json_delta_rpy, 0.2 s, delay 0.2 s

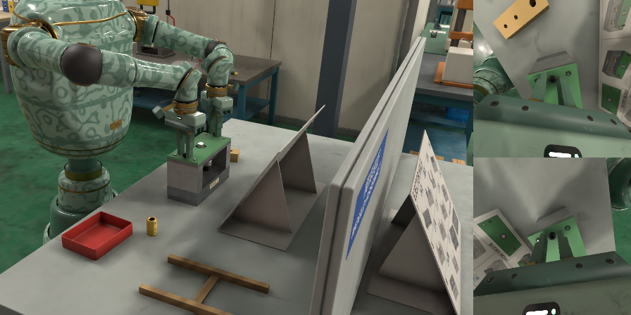R 460 -103 157, 1 0 -100, -97 23 -1, 21. L 462 87 156, -1 0 -100, 87 -50 0, 22. Base. Camera 1040 -1167 687, -34 85 -41, 92 39 5

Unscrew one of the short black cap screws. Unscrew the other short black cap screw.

{"right": {"position": {"x": 0.4, "y": -0.1, "z": 0.3}, "rotation": {"roll": -0.1, "pitch": -0.1, "yaw": -24.9}}, "left": {"position": {"x": 0.1, "y": -0.5, "z": 0.1}, "rotation": {"roll": 0.2, "pitch": 0.1, "yaw": -25.2}}}
